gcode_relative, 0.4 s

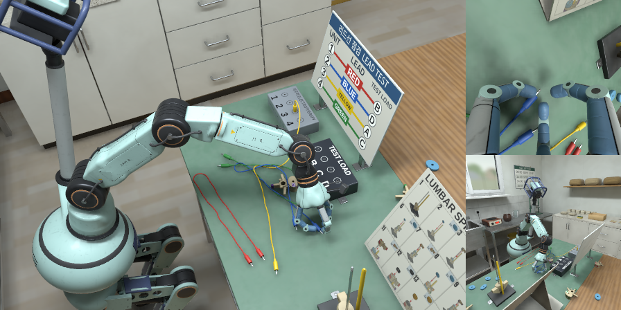R 572 -360 22, 3 -52 -86, -83 -49 26, 25, tips 0 -20 133, 18 10 132, -17 10 133. Base. Camera 178 -1123 1322, 15 65 -74, 94 -32 -10

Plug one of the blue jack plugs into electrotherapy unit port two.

G91 G1 X-18.7 Y32.6 Z35.7 A0.0 B-0.1 C-5.8 S24.8
